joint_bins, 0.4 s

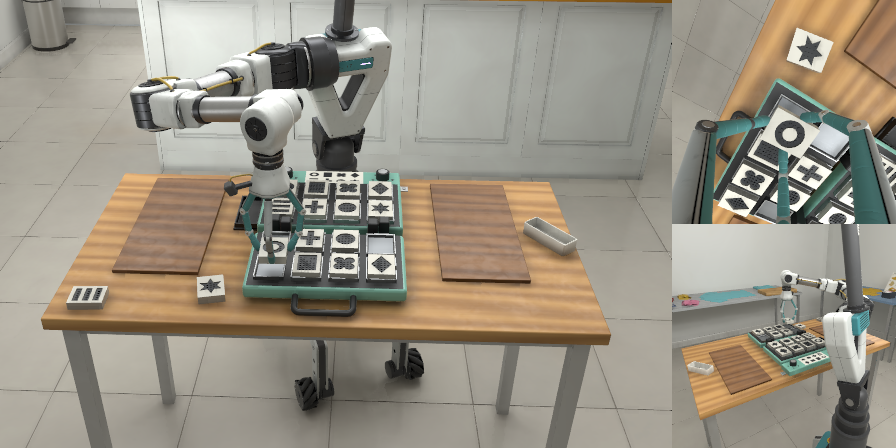R joints 110 64 -84 104 96 -101 -116, 608 -380 95, 0 0 -100, -92 38 0, 55, tips 0 -30 198, 32 16 199, -32 17 199. Torso joints 198. Base. Camera 1865 -729 976, -79 31 -53, 36 93 0

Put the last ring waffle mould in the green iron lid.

127 130 125 130 126 132 128 58 128 127 128 127 129 128 128 128 128 129 128 128 128
